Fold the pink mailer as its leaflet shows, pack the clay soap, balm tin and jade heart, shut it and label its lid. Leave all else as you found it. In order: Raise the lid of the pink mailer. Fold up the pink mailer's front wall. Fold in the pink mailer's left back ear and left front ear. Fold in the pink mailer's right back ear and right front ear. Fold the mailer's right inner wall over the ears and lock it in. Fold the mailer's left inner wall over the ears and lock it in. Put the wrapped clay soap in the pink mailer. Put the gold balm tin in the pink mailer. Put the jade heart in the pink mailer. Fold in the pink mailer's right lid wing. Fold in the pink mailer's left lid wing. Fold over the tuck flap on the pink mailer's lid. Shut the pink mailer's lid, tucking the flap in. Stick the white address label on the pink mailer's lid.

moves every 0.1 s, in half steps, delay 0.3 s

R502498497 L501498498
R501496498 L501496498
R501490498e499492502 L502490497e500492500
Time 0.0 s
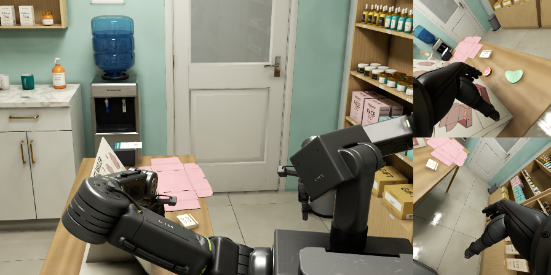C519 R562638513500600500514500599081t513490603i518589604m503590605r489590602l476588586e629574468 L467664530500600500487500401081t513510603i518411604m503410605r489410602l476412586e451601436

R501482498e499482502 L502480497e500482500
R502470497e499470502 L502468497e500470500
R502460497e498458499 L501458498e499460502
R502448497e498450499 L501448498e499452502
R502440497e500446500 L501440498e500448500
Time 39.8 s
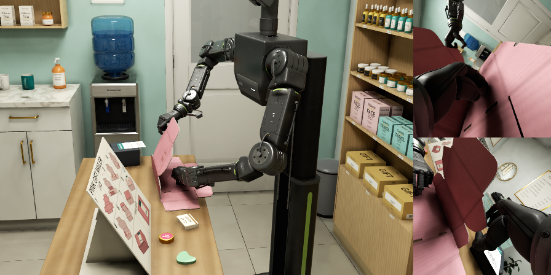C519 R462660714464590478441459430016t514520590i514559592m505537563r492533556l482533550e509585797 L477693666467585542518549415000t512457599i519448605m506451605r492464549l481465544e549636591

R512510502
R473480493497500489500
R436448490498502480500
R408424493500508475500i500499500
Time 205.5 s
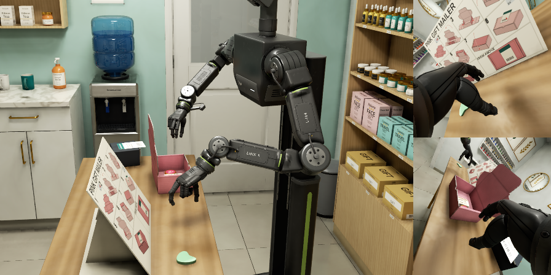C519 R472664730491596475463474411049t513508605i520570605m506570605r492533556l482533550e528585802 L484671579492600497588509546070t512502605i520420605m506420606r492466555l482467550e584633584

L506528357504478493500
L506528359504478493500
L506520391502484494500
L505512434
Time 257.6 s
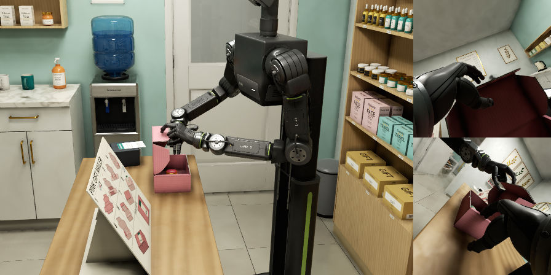C519 R472679715496587451494451413066t512500604i520579605m505580605r492534555l482533550e531620785 L465648674421548537553584505050t512489605i519427604m506427603r492466553l482467547e583645637

L492526499505502472500m499504500r500500502
L484530499502502473500m499507500r500500499l501500501
L473530498501502477500m499509500e450504452
L468528496502500482500m499510499e450504465
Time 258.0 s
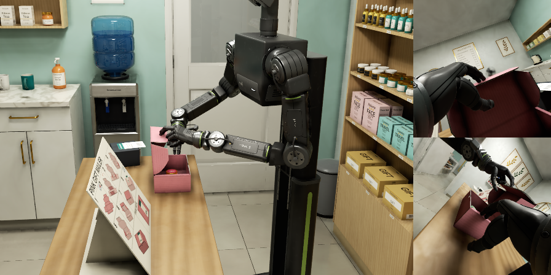C519 R472679715496587452494451413066t512500604i520579605m505579605r492534555l482533550e531620785 L465651674428557538564576507050t512490605i520431606m506425605r492466557l482467550e579647629

Ri500499500 L470522496m499510499
L485512499498502493500m499508499
L513502504485506495500
Rm500474498 L540496507473510498500
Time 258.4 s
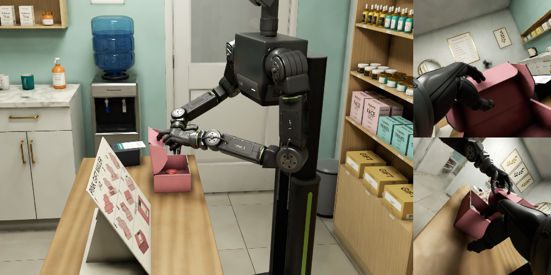C519 R472679715496587451494451413066t512500604i520579605m505579605r492534555l482533550e531620785 L462655674435565539573568507047t512490605i520431605m506430605r492466556l482467550e572648623

L560490511465514497500m499500501
L563482512464514495500e507492447
R503518499 L557460512467512485500m500498501e483492448
Rm500475499 L544438512472510476500m500498500e456494461
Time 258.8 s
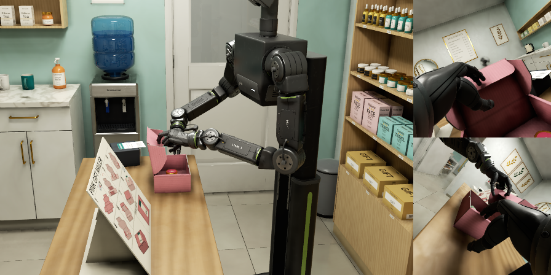C519 R472679715496587451494451413066t512500604i520578605m505579605r492534555l482533550e531620785 L465655675437570535574567499044t512490605i520431605m505436604r492466556l482467550e572647617

L529414509479508468500m500498500e425496478
L518410508484506465500m500498500e416496500
L511432506m501498500e434498508
hold
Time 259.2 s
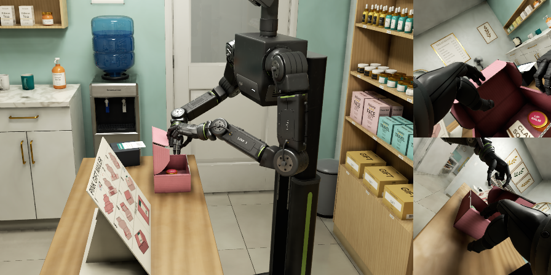C519 R472679714496587452494451413066t512500604i520578605m505579605r492534555l482533550e531620785 L474649676445580525579559483045t512490605i520431605m505433605r492466556l482467550e568646610

R503520499i500501500m500475498
hold
hold
R503518499
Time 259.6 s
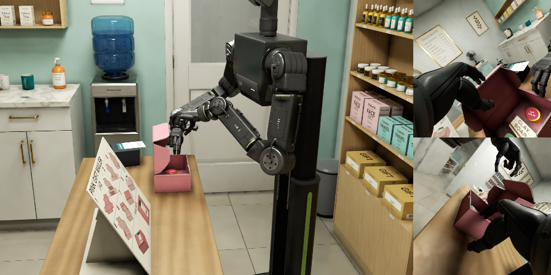C519 R472679715496587451494451413066t512500604i520578605m506579605r492534555l482533550e531620785 L477639677457587522585548478046t512490605i520431605m505431605r492466556l482467550e559646611

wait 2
L496502499
hold
Rm500476497 L496502499
hold
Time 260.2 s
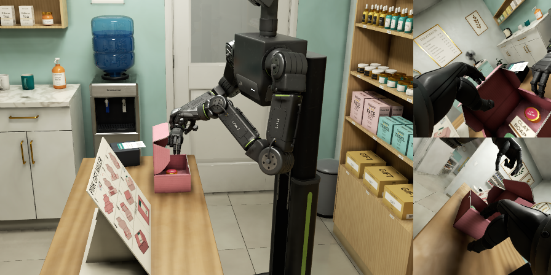C519 R472679715496587452494451413066t512500604i520579605m506579605r492534555l482533550e531620785 L477639677457588522585548478046t512490605i520431605m506431605r492466556l482467550e559646611

hold
L496496501499500496500
L482480498501500485500t500506500i500494500m500494500
L467462498502500473500t500511500i500489500m500489500
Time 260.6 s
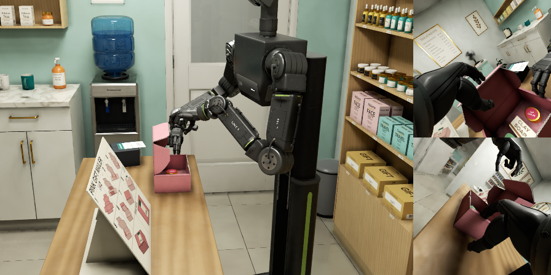C519 R472679714496587452494452413065t512500604i520579605m506578605r492534555l482533550e531620785 L476639677457588522585548478046t512490605i520431605m506431605r492466556l482467550e559646611

Rm499478498 L447464495511500466500e399478507
L432476495522502465500e392466484
L420490493529502467500e397456460
Rm500478499 L414496493533500469500e406450453
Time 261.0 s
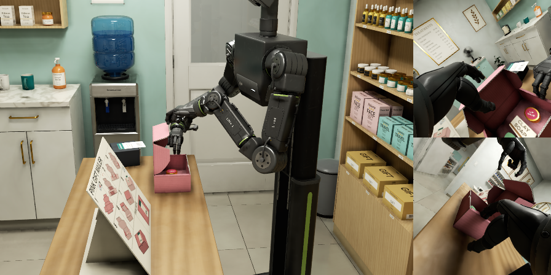C519 R472679714496588452494452413065t512500604i520579605m506578605r492534555l482533550e531620785 L472635677467591523590538479064t512499605i520422605m506422605r492466556l482467550e550645614

Ri500499500 L412498493533500471500e413444451
L415502491530500472500e421442451
L435520492521498475500e444452459
L460538493512498481500e471472474
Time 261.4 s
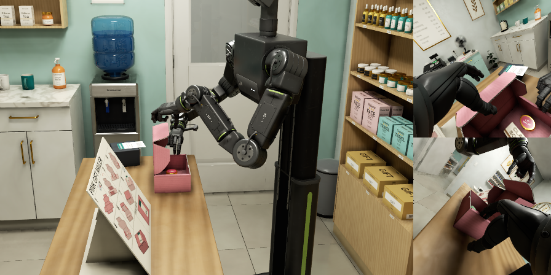C519 R472679714496588452494452413066t512500604i520579605m505578605r492534555l482533550e531620785 L460634676484591538596524483068t512501604i520420605m506420605r492466556l482467550e533637607

L486552498505498485500e494492487
Rm499479499 L503556499500500487500
L508556501499500491500
L508552501498500493500
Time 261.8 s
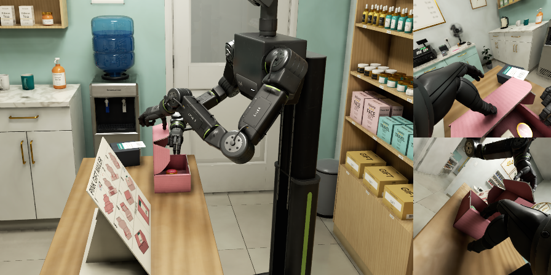C519 R472679714496587452494452413065t512500604i520579605m506578605r492534555l482533550e531620785 L452638676495588547598513486069t513501604i520420605m506420605r492466556l482467550e526631602

L504536499
Rm500479500
hold
L500504500
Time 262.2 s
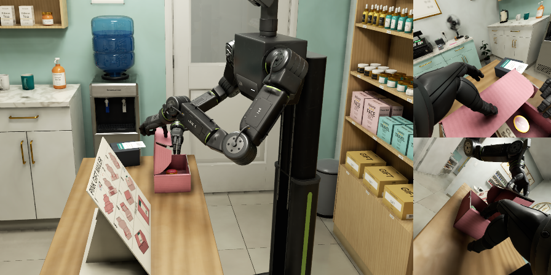C519 R472679714496587452494452413066t512500604i520579605m505578605r492534555l482533550e531620785 L453647676499589546599508486069t514502604i520420605m506420605r492466556l482467550e528633602

Lt498499500
hold
L500504500t499494500i500506500m500506500
L504504499t499488500i500511500m500511500
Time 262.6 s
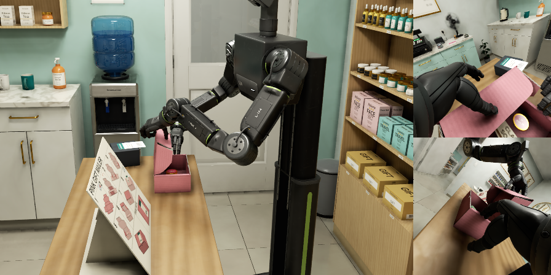C519 R472679715496587452494452413066t512500604i520579605m505579605r492534555l482533550e531620785 L453647676500589546599508486069t514502604i520420605m506420605r492466556l482467550e529633602

L506506500t499491501i500504501m500504500r500500499l500500499
Rm500478499 L508504501t500478499i499509500m500509499r500500497l500500498
L506504500t502466494i499515499m499515497
L507502498t502466491i499518497m499516496l500500498
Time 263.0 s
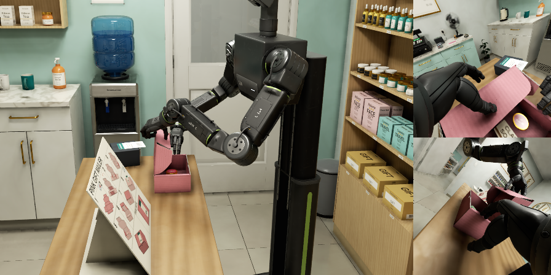C519 R472679715496587452494452413066t512500604i520579605m505579605r492534555l482533550e531620785 L454647676500589546599508486054t513495605i520428606m506428605r492466556l482467550e529633602

L507502498t499508500i501497500m500497501r500500502l500500501
Rm500479498 L507504498t497521502i501492500
L515506499501500509500t496527503i501490501m501490503
L532514500501500523500t496518500i500496500r500500502l500500501
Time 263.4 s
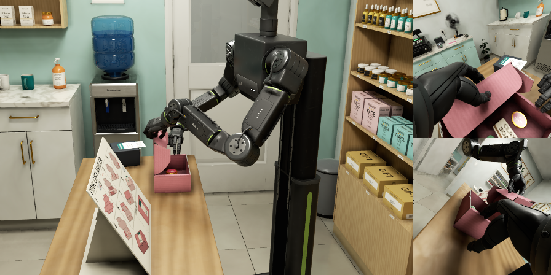C519 R472679715496587452494451413066t512500604i520579605m505579605r492534555l482533550e531620785 L455648676499589546599508486026t515476603i519436605m505437604r492466554l482467548e530633602

L548520501501500536500t497511499i500499500m500499500r500500502
L558526502497500543500t498505499i500501499r500500503
L562532503492500544500t498501500i500501500
L562538503486500542500t499497500
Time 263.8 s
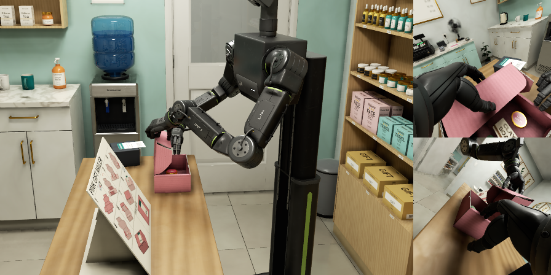C519 R472679715496587452494452413066t512500604i520579605m505579605r492534555l482533550e531620785 L459648676490588546597518486056t512499604i520430605m506431606r492466554l482467550e536636600

Rm500479499 L558546504481498538500t499495500
L550552501479498531500t499493500
L541556503479496525500t499493501
Rm501479499 L531558502480496517500t500493501
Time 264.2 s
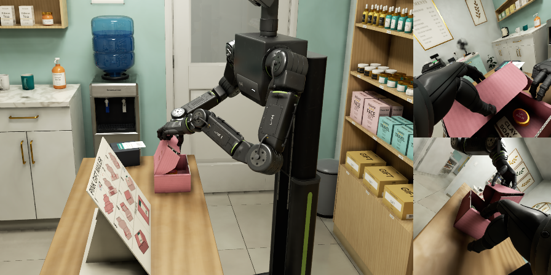C519 R472679715496588452494452413066t512500604i520579605m505579605r492534555l482533550e531620785 L469652677469587539590540484055t512499604i520431605m505431605r492466556l482467550e552642601

L521560500480496510500t500493500
L513558500483496507500t500494500r500500503
R501520498 L507554498487498502500t500495500e521502513
L503548499492498498500t500497500i500503500m500502500r500500501e511500506
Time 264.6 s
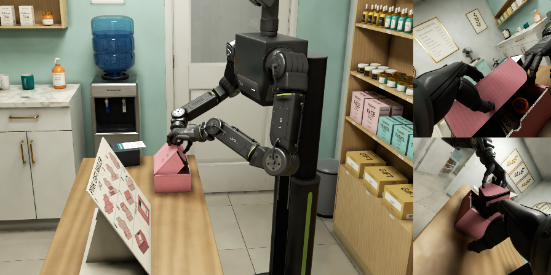C519 R472679715496588452494452413066t512500604i520579605m504579605r492534555l482533550e531620785 L475660677457586528585548480049t512493605i520431605m505431605r492466555l482467550e563645605

L500536500t500499500i500501500m500500499
L498524499m500500499
L496514499i500499500m500499500r499499502
Lr499499502
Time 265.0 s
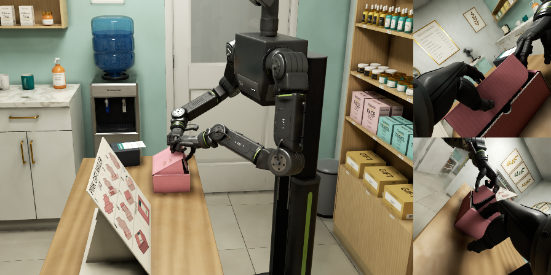C519 R472679715496588452494452413066t512500604i520579605m505578605r492534555l482533550e531620785 L477667677456587521585548479046t513491605i520432605m505432605r492467554l482467550e567645607

Lt499497500
Rm500480500 Lt499496500
L498502499
L510506501
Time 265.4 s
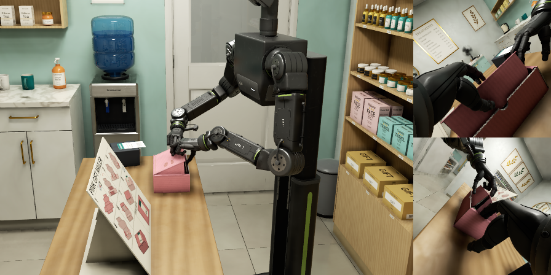C519 R472679715496587452494451413066t512500604i520579605m506578605r492534555l482533550e531620785 L477669677457588522586547479049t513492605i520431605m505431605r491466556l482467550e567645607

L525510502500502500500t499496500r501500501
L534518505r501501500
L535524503t500496499
Rm500480500 L530532504t500501500
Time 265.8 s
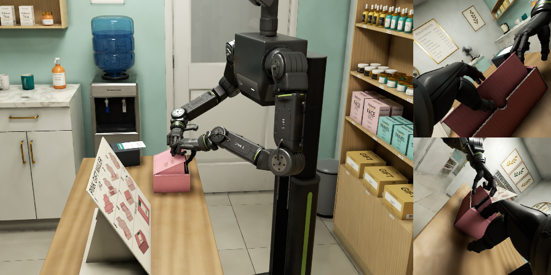C519 R472679715496587452494451413066t512500604i520579605m506579605r492534555l482533550e531620785 L478670677457588522586547479048t513491605i520430605m505431605r491466556l482467550e568645607

L523536501i500503500m500502500r500500499
L516536501m500503500
L510532501i500503499
L506526500m500504500
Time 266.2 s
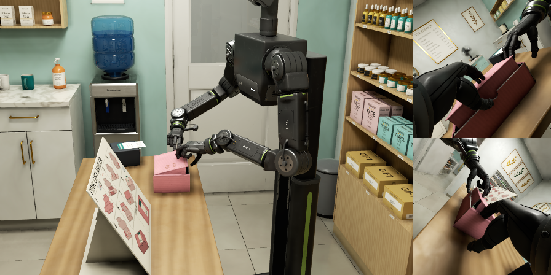C519 R472679715496587452494451413066t512500604i520579605m506579605r492534555l482533550e531620785 L484674678457588522585547478047t512489604i520430605m505429605r492467556l482467550e574645608

L503522499i500499500
Rm499480500 Lm500505500
Ri500499500 Lm500505499
hold
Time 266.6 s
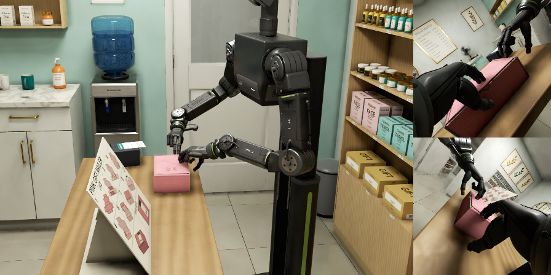C519 R472679715496587452494451413066t512500604i520579605m506579605r492534555l482533550e531620785 L485678678457588522585547478046t512490605i520432605m505429606r492466556l482467550e576645609

hold
R501486496t500503500i500497500m500487500 L498476493495506496500t501499500i500502500
R503458499511500499500t500509500i500491500m500489500 L497450489492516491500t501496500m500503500
R503446509522502503500t500512500i500488500m500488500 L495442482485526487500t501490499i500505500m500503500r500500498l500500498
R508444521531506508500t500512500i500488500m500495500 L499456477482534484500t500500499i500501500m500499500r499500500l500501500
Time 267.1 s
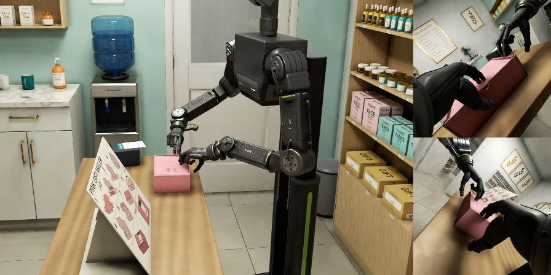C519 R472679715496587452494451413066t512500604i520578605m505579605r492534555l482533550e531620786 L485679678457588522585547478047t512490605i520431605m505430605r492466556l482467550e576645609

R514456530536512512500t500505500i500495500m500495500 L502470475478540482500t500503500i500499500m500499500
R514462534536518514500t500503500i500496500e482386555 L502478473477542480500i500498500r500500501l500500501
R511468531529526516500t500503500e492398544 L498480472477542480500
R510472528518532514500t500505499i500496499m500497499e514424530 L497482472477542480500
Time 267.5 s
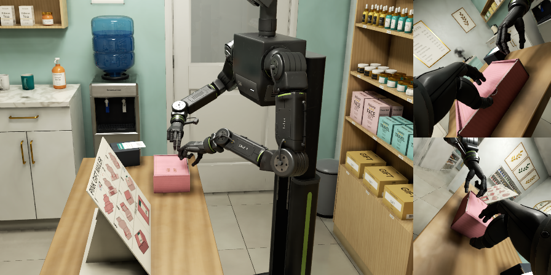C519 R473671718492594466492465407039t513513605i520565605m505564605r492534555l482533550e530607794 L485671675468593519583538460041t513487604i520434605m505433605r491466555l482468550e564641596

R507476523506538514500t500501500i500499500m500499500e548466514 L492482468477542480500
R505480523498542512500t500504500i500498500m500498500e578500500 L488482465477542480500
R503484522492542512500t500500501i500501500m500501500e599528486 L477484455479542481500
R501488521489544509500m500501500e610546473 L462486443479540481500
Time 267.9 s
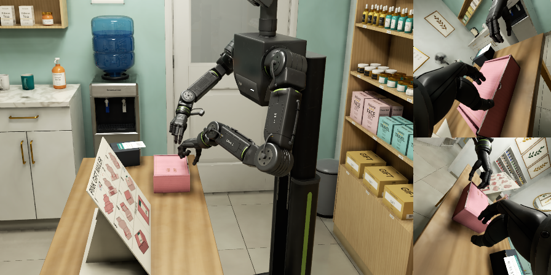C519 R474667723482596480481476405033t513516604i520562605m505561605r492534555l482533550e532594800 L485669671480597514576524440044t513489604i520432605m505432605r492466555l482467550e549633585

R500492519486542510500t500499500i500501500e612556460 L436488425479540481500
R499494516484542510500e603552455 L417488412477540480500
R499494516482542509500 L404490402476538482500
R499494516482542511500 L403488403480536483500
